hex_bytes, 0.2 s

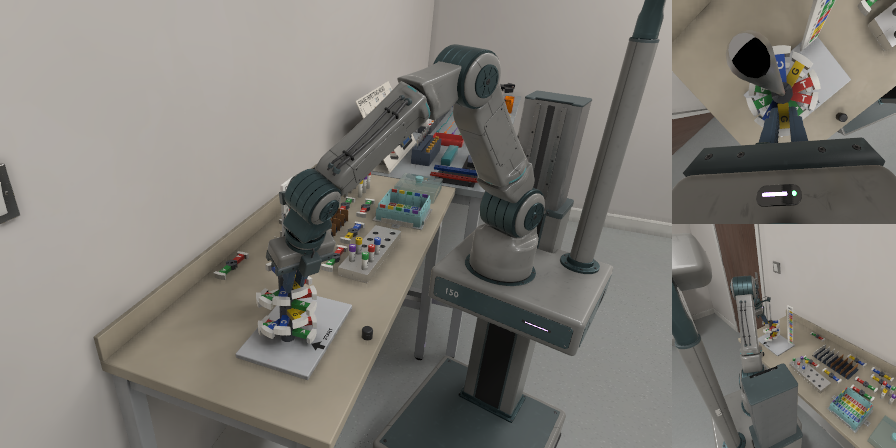R -70 525 771, -18 94 30, 85 -1 53, 14. Base. Camera 1491, 1 46 89, 100 -2 0

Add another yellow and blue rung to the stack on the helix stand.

7FC80080B800800800BF6800800800
